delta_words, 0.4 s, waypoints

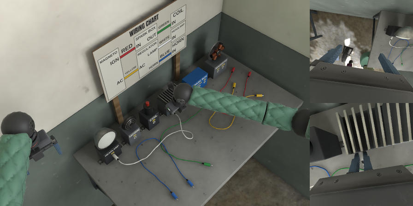R 16 1239 913, -23 94 26, 74 -1 68, 12. L -432 936 497, 0 100 0, 80 0 60, 110. Base. Camera 1288, -4 79 61, 100 6 0

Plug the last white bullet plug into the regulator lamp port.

R right 2 up 4 near 2 tipaway 0 open 14 L right 0 B500500500
